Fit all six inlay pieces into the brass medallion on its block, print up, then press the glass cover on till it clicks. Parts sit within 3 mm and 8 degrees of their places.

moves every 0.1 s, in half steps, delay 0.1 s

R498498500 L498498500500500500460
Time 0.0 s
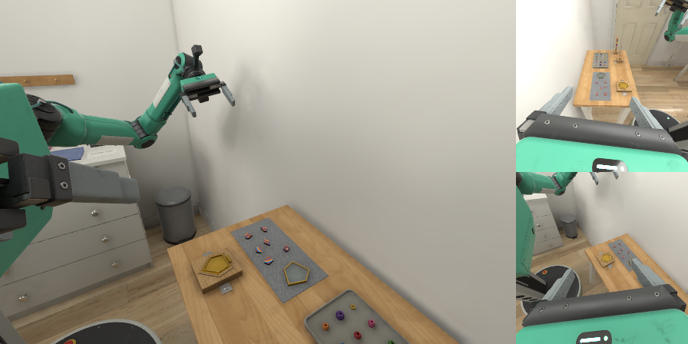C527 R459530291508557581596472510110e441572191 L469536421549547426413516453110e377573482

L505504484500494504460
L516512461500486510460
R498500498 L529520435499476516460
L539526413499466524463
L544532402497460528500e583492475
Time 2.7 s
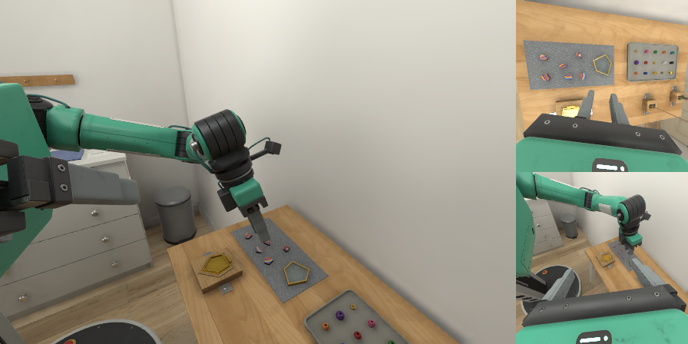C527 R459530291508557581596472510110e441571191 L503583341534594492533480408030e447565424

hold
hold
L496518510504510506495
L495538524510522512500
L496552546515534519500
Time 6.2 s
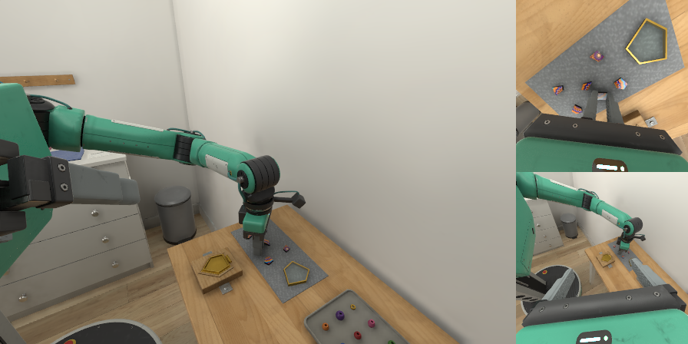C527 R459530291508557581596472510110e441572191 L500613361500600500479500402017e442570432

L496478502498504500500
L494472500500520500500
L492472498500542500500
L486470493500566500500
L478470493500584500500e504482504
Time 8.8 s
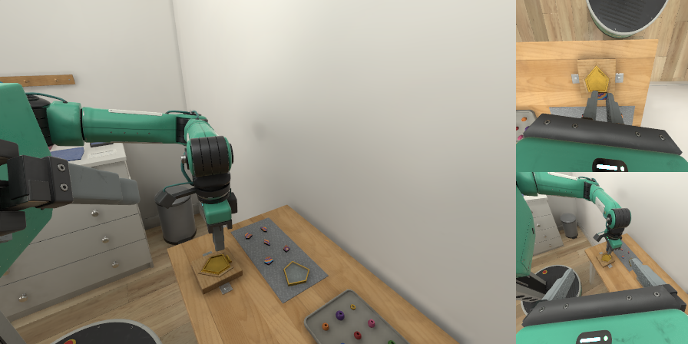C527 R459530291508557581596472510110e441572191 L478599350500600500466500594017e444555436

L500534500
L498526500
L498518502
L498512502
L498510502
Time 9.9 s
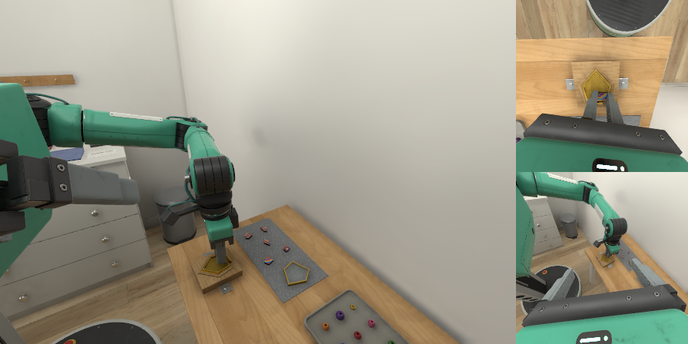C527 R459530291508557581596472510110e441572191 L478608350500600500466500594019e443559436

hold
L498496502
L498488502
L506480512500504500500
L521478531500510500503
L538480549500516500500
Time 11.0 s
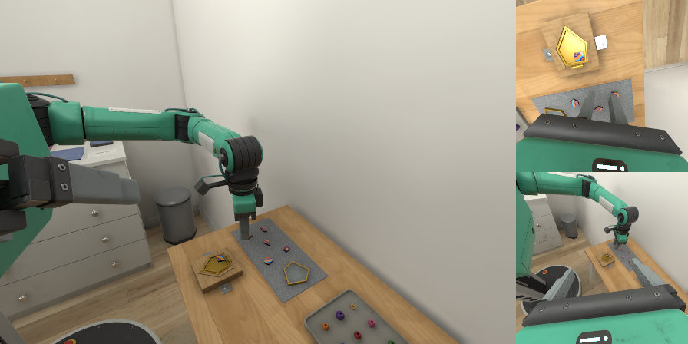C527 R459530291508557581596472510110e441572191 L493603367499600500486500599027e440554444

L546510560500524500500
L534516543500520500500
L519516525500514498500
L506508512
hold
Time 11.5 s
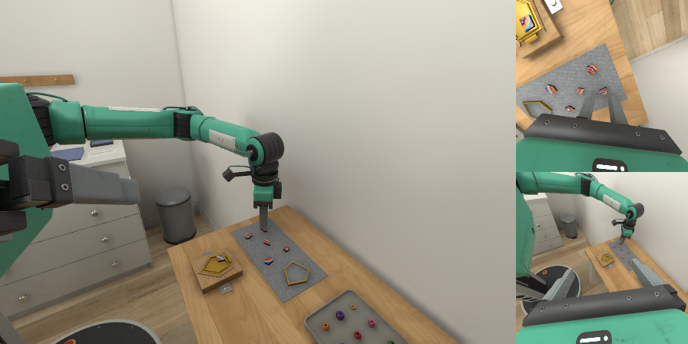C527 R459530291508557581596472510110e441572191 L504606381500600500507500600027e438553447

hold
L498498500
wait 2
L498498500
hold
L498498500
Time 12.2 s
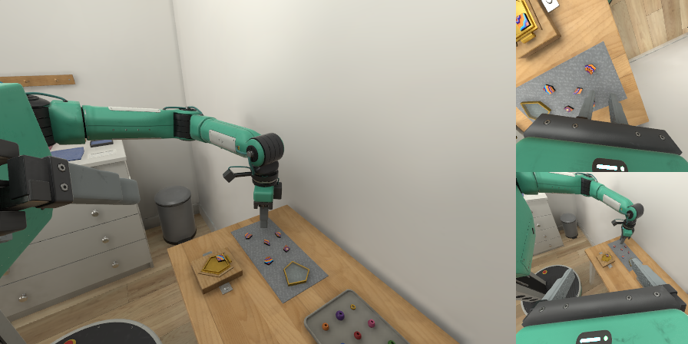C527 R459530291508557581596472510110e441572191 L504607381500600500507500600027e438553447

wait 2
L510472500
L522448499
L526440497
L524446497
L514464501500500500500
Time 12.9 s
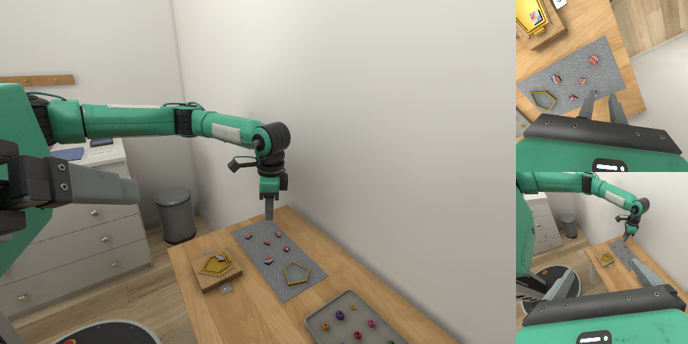C527 R459530291508557581596472510110e441572191 L508598380500600500507500600027e440549444

hold
hold
hold
hold
hold
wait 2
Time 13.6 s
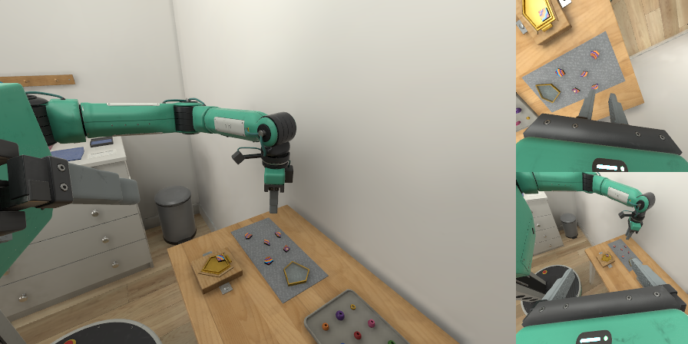C527 R459530291508557581596472510110e441572191 L510594380500600500507500600027e441546443

hold
L506524492500508500500
L515548483500516500500
L517556481500520500500
L515550485500520500500
L506530492500512498500
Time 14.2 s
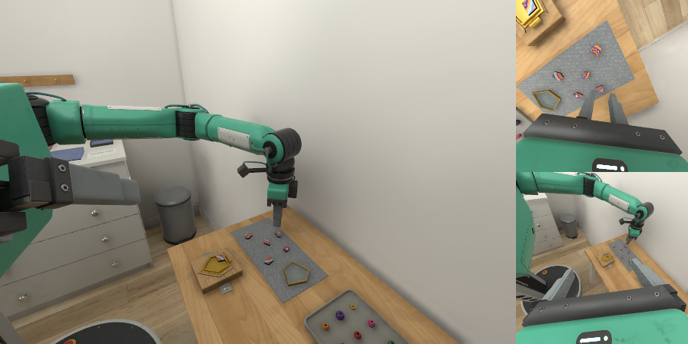C527 R459530291508557581596472510110e441572191 L514604377499600500519500598027e443550439

hold
hold
hold
L498514500500502500500
L496528502500504500500
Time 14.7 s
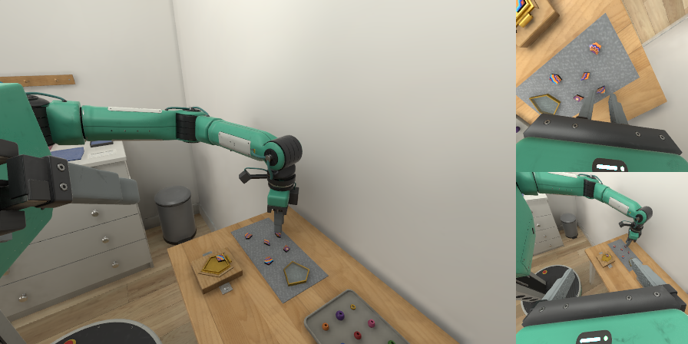C527 R459530291508557581596472510110e441572191 L514607376500600500523500597027e444552437

L496528502
L498518502
L498510500
hold
hold
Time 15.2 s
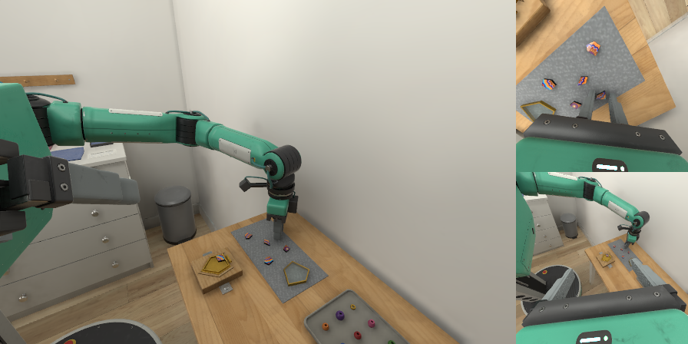C527 R459530291508557581596472510110e441572191 L514613376500600500524500597027e443554437

L498498502500500500497
hold
L496498502500500500497
hold
L498498502500500500497
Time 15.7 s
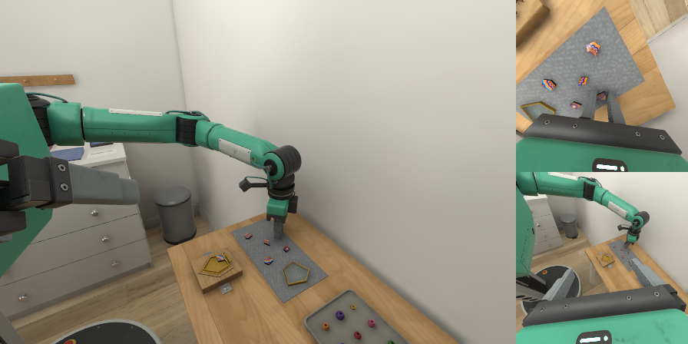C527 R459530291508557581596472510110e441572191 L514613376500600500524500597021e443554437

hold
L498498500500500500497
hold
L498498502500500500497
L498498502498500500497
hold
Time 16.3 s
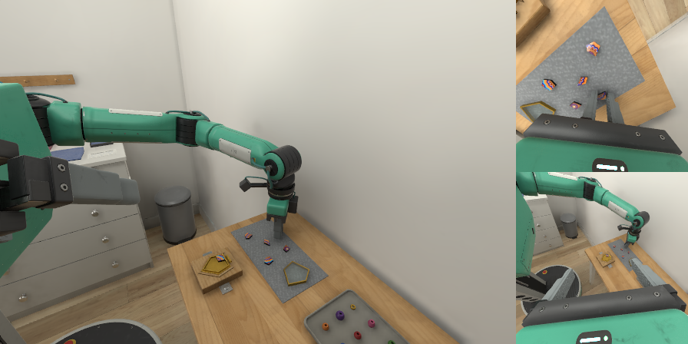C527 R459530291508557581596472510110e441572191 L514613376500600500524500597018e444554437

L498498502500500500497
hold
L498496500
L498488500
L496478500500498498500
L488470496500480498500
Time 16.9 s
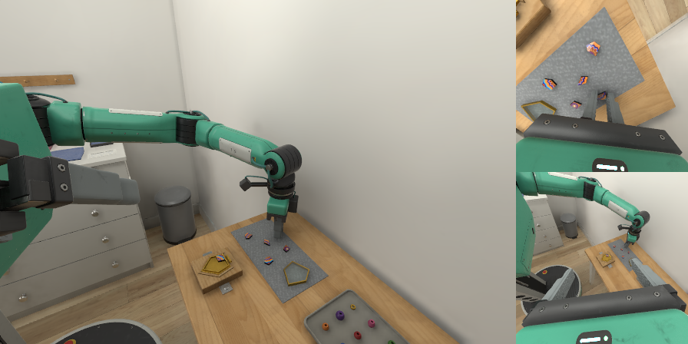C527 R459530291508557581596472510110e441572191 L514612376500600500524500597018e444554437

L480466489500458500500
L469466479500436500500
L459470468500418500500e498508500
L453474464500410500500
L449480464498406500500
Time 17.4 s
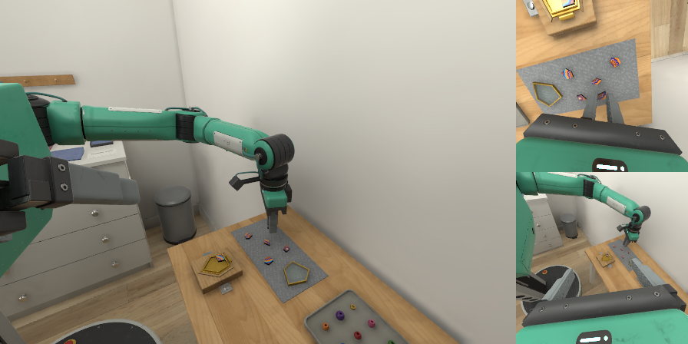C527 R459530291508557581596472510110e441572191 L508604371500600500478500598018e443553438

L449482464498404500500
L449486464500404502500
L449486462500404500500
L449488462500404500500
L449488462498404500500
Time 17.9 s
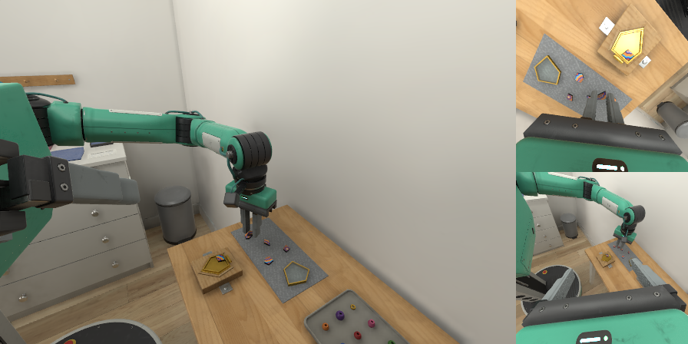C527 R459530291508557581596472510110e441572191 L495599361500600501410500543018e443555437

L449490462498402500500e506492492
L447492464498402500500e508490488
L449492464500404500500e509498484
L449494462500404500500e511482486
L451496464498408500500e508486488
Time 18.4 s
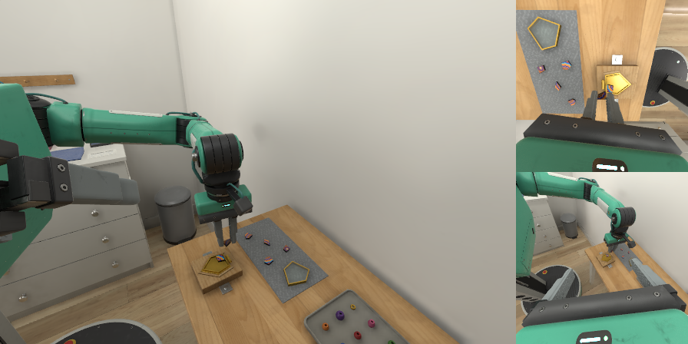C527 R459530291508557581596472510110e441572191 L481597350500600500411500455018e444555435

L461498472498420500500
L471502481500438502500
L484502491500466502500
L494500498
hold
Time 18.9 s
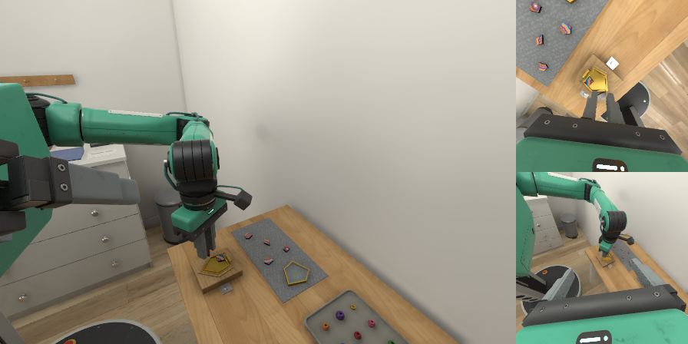C527 R459530291508557581596472510110e441572191 L472597343500600500455500410018e446555432

hold
L498510502
L496524502
L496532502
L498532502500502498500
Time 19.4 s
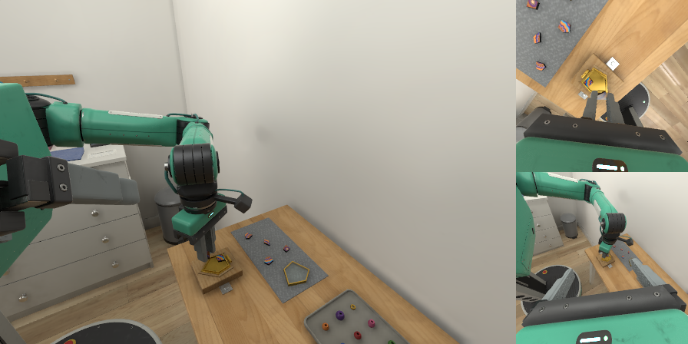C527 R459530291508557581596472510110e441572191 L472600343499600500456500410018e446556432

L498526500
L498518500
L498512502
L498510502
hold
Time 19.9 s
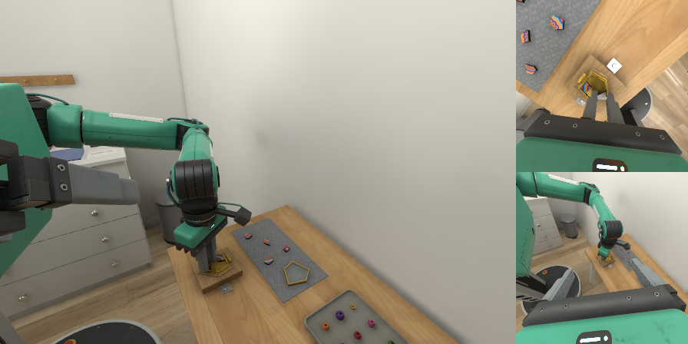C527 R459530291508557581596472510110e441571191 L472607344500600500455500411018e445560432

hold
hold
L498498500500500500507
hold
hold
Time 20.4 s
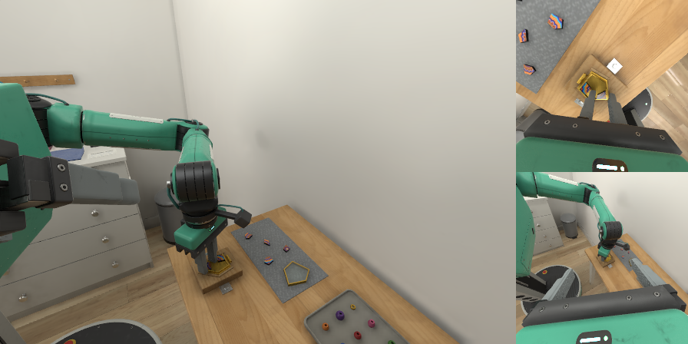C527 R459530291508557581596472510110e441572191 L472607343500600500455500411025e445560432

hold
L496494502
L496486502
L510480510500500500497
L531478525
L551482540500502500500
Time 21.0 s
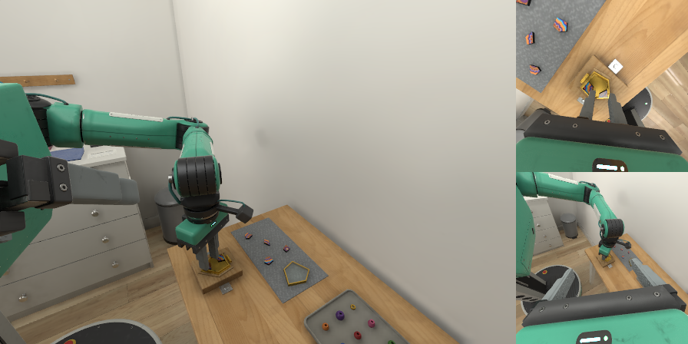C527 R459530291508557581596472510110e441572191 L474605345500600500455500411022e445559432

L564488550
L572492557498502500500
L576496559498504500500
L574500557500504498500
L572506555500504498497
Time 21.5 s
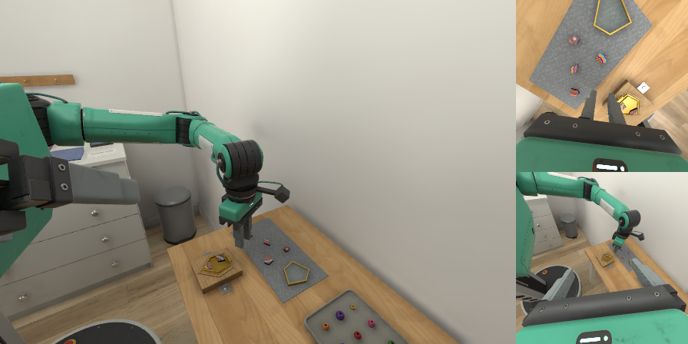C527 R459530291508557581596472510110e441572191 L493603359499600500452499412022e443555437

L560512546500502498497
L543516536500502498500
L523514521
L508506508
hold
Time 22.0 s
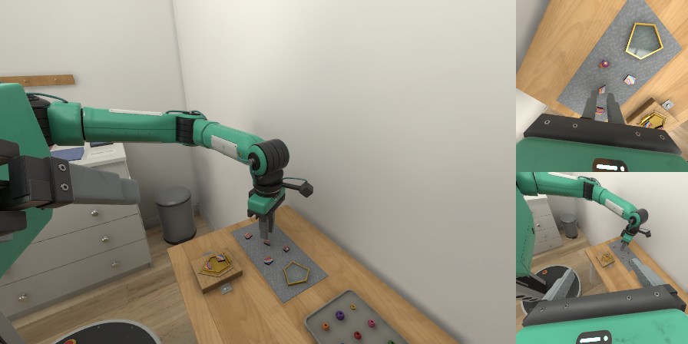C527 R459530291508557581596472510110e441572191 L506606369500600500451500413019e443555438

hold
hold
hold
L498514500500502500500
L496530500
L496530500500502500500
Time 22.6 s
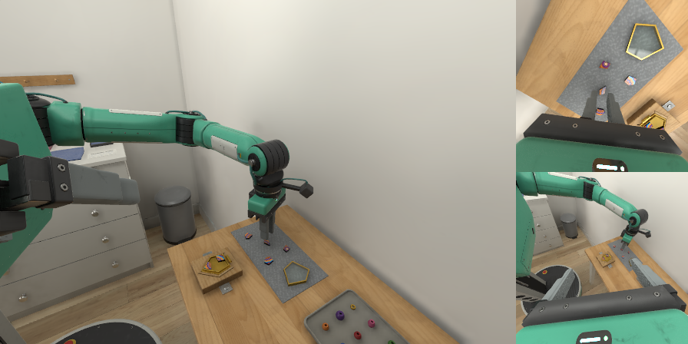C527 R459530291508557581596472510110e441572191 L506607368500600500450500413019e443555437

L498520502
L498510502
hold
L498498500
L498498500500500500497
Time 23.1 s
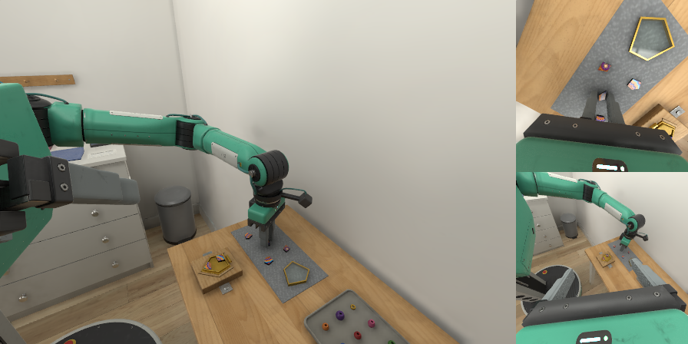C527 R459530291508557581596472510110e441572191 L506613368500600500449500414019e443558437

hold
L498498502500500500497
hold
L498498502500500500497
hold
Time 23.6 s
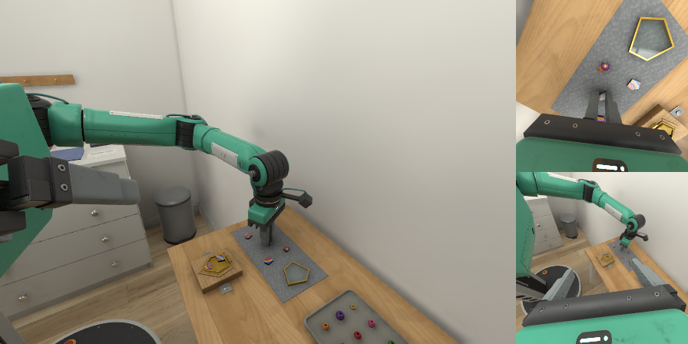C527 R459530291508557581596472510110e441572191 L506613368500600500449500414013e443558437

L498498500500500500497
hold
hold
hold
L498488502
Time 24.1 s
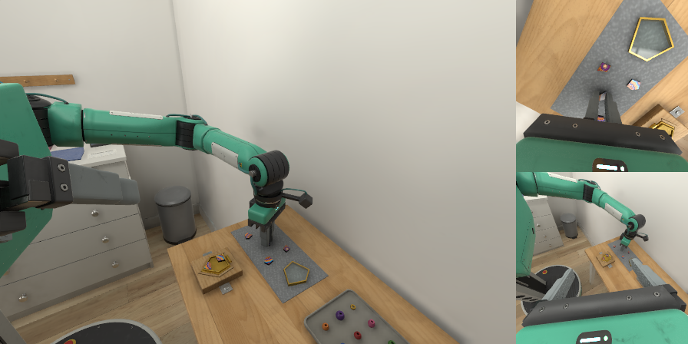C527 R459530291508557581596472510110e441572191 L506613368500600500449500414012e443558437

L496478502500502500500
L490468496500518500500
L484464487500538500500
L473462477500558498500
L461466468500574500500
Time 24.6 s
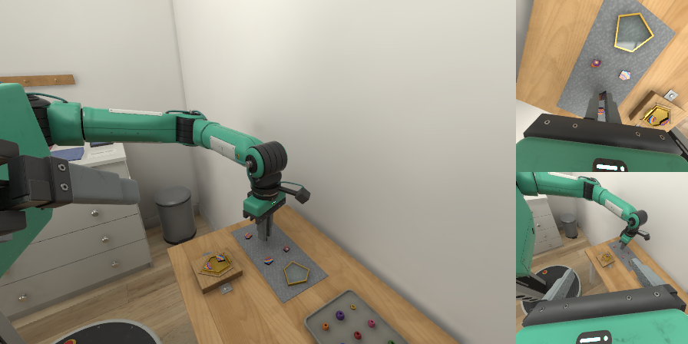C527 R459530291508557581596472510110e441572191 L504606366500600500433500425012e443554437

L455470464500582500500
L455476462500584500500
L453480460500586500500
L454482458500584500500
L454484458500584502500
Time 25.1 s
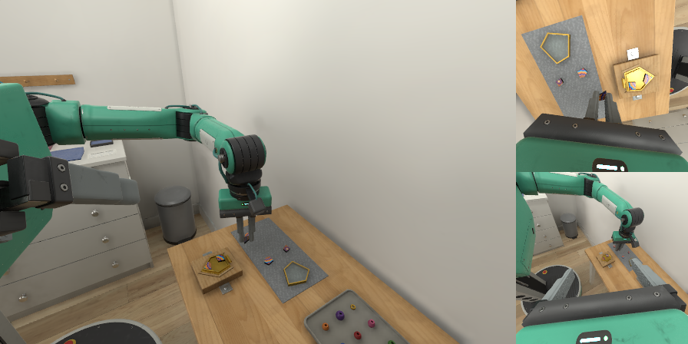C527 R459530291508557581596472510110e441572191 L492599356501600500400501495012e445550436

L454486458500586502500
L454490458500586500500
L455494462500584500500
L463498469500572500500
L473500477500554500500
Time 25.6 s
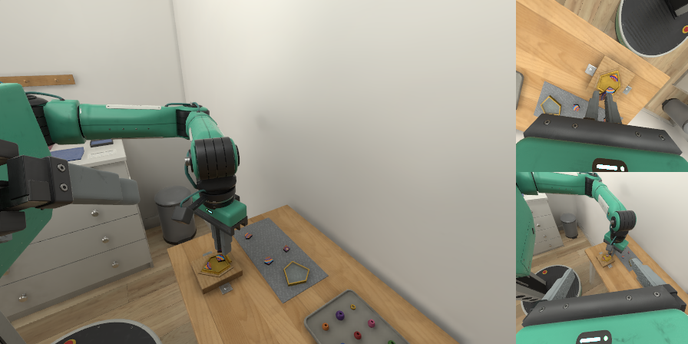C527 R459530291508557581596472510110e441572191 L480597344500600500427500568012e447547432

L484500489500530500500
hold
hold
hold
L498510502
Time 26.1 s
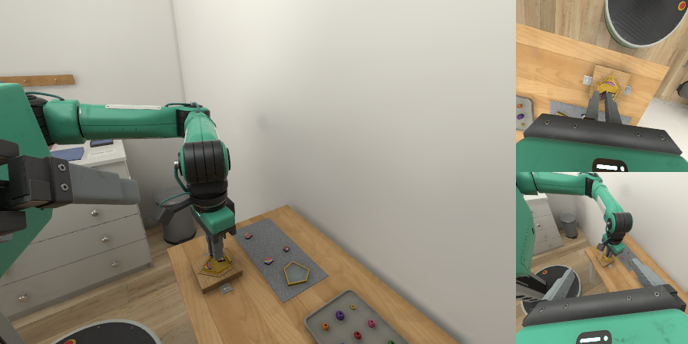C527 R459530291508557581596472510110e441571191 L478597342500600500441500581012e448547430

L498524500
L498532502
L498534502
L498528500
L498518500
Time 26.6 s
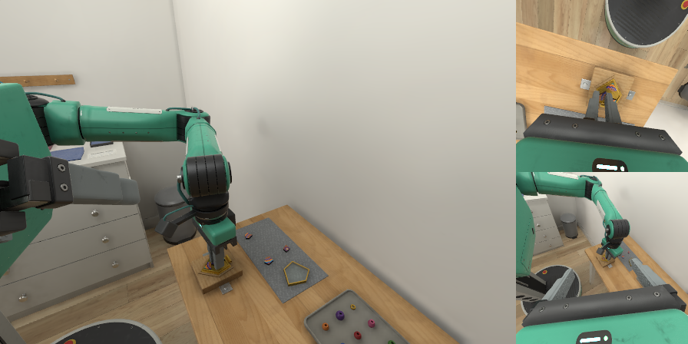C527 R459530291508557581596472510110e441571191 L478605342500600500441500581012e448550430

L496512502
L496508502
L498504502
hold
hold
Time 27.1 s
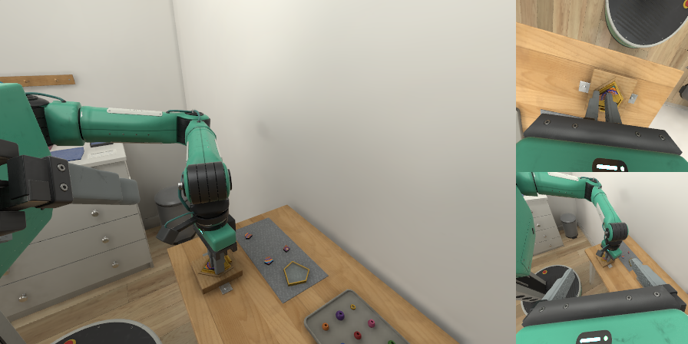C527 R459530291508557581596472510110e441571191 L478607342500600500441500581012e447552430

hold
L498498500500500500507
hold
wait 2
L498494502
L498484502
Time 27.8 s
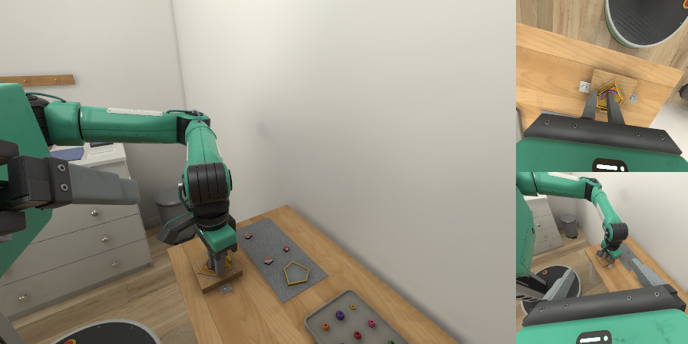C527 R459530291508557581596472510110e441571191 L478607342500600500441500581019e447552430

L510478506500498500507
L532478513500494500500
L555482522500490500500
L573488529500486500500
L583496533500484500500
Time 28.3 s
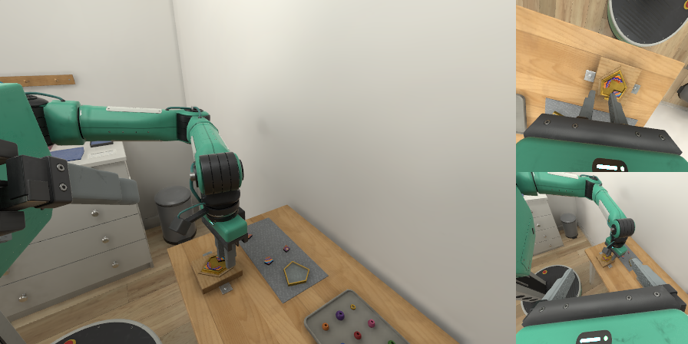C527 R459530291508557581596472510110e441571191 L485603345500600500438500578026e448549430

L583504533498482500500
L571512529498484498500
L551520522500488498500
L528518513500492498500
L510508506500496498500
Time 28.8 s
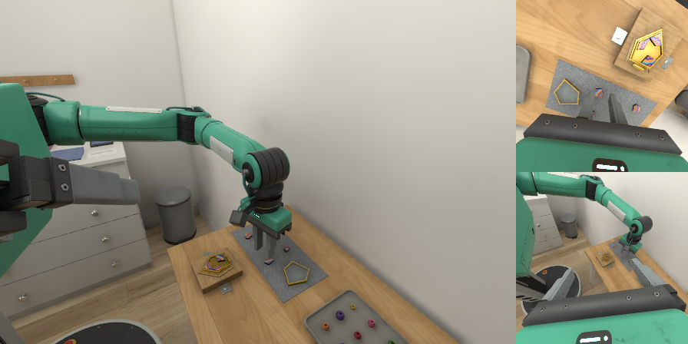C527 R459530291508557581596472510110e441571191 L505605352499600500427500568026e449549427

hold
hold
L498512500
L498526502
L498528502
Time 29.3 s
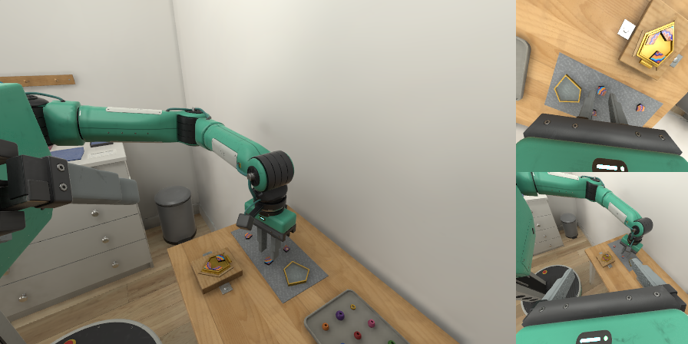C527 R459530291508557581596472510110e441571191 L507608353500600500426500567026e449550426

L498520502
L498510500
hold
hold
L496498502500500500497
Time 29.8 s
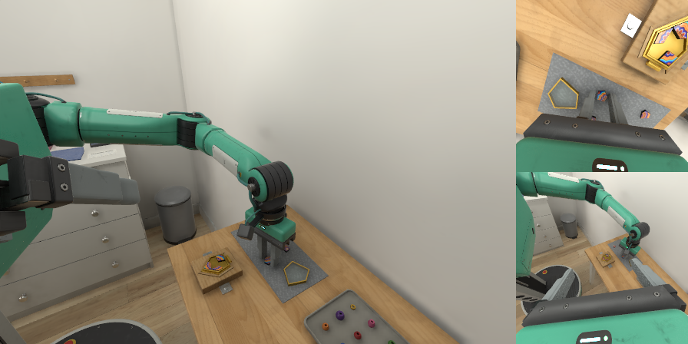C527 R459530291508557581596472510110e441571191 L507613353500600500426500567026e449553426

hold
L498498502500500500497
hold
L498498502500500500497
hold
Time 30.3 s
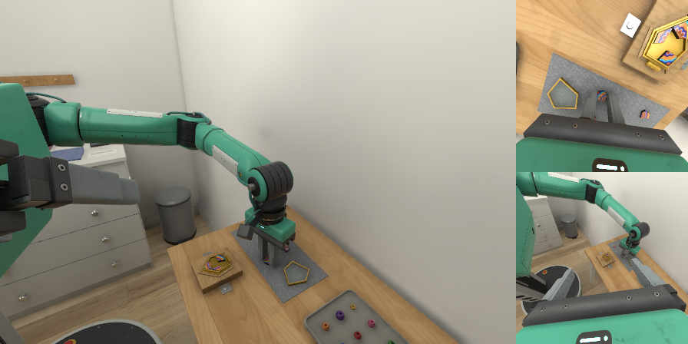C527 R459530291508557581596472510110e441571191 L507613353500600500426500567020e449553426

L498498502500500500497
hold
L498498500
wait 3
L498488502
L496478502500498500500
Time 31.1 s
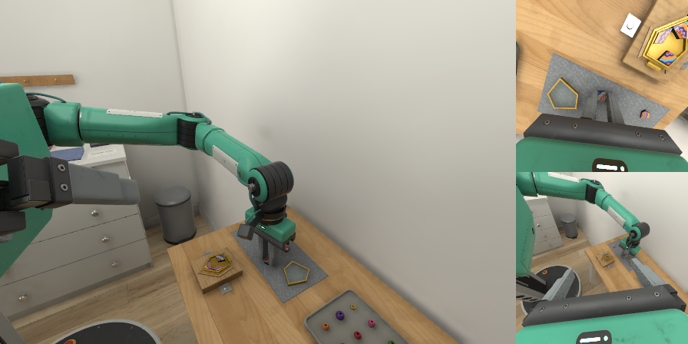C527 R459530291508557581596472510110e441571191 L507613353500600500426500567018e449553426

L488464500500484500500
L478458497500464500500
L460454494500442500500
L444458492500428500500e493496518
L434466491500420500500e491508518
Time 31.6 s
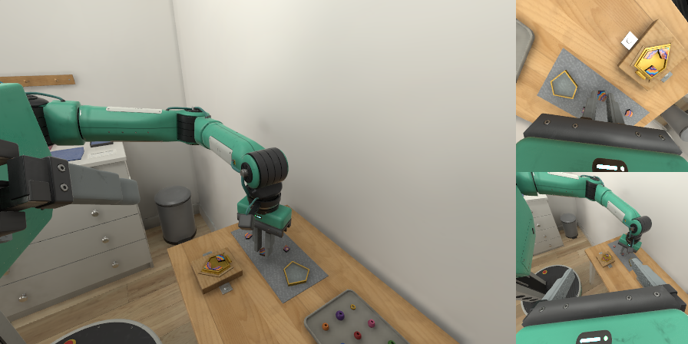C527 R459530291508557581596472510110e441571191 L502604352500600500411500545018e448549428

L430474489500416500500e491506518
L430480489500416500500e491504518
L432484489500418500500e494508512
L444492490500430500500
L460498492500446500500
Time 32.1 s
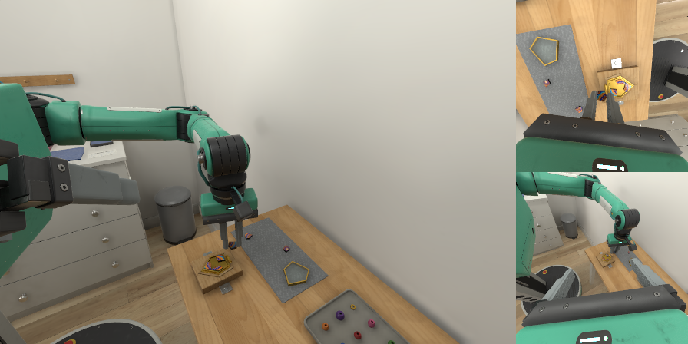C527 R459530291508557581596472510110e441572191 L484597349500600500404500470018e446550433

L478500497500470500500
L492500502500490500500
hold
hold
L500512496
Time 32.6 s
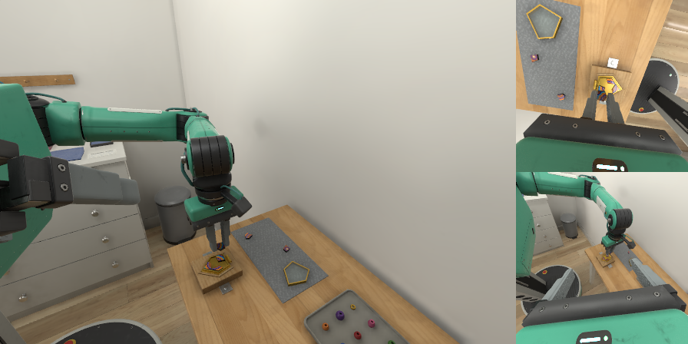C527 R459530291508557581596472510110e441571191 L479597348500600501415501447018e445552434

L504524490
L504532490
L502532492
L500526496
L500518500498500500500
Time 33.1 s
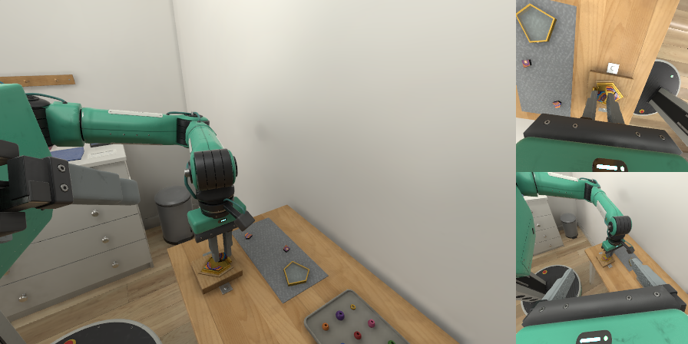C527 R459530291508557581596472510110e441571191 L480604346500600501415501447018e446555432

L498514500
L498510500
hold
hold
L498498502
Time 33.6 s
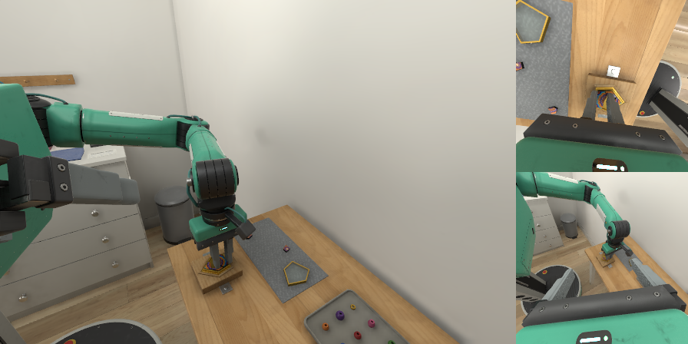C527 R459530291508557581596472510110e441571191 L480607346500600500415500447018e446557432

hold
L498498502500500500506
hold
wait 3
L498490500
L500482504500502500504
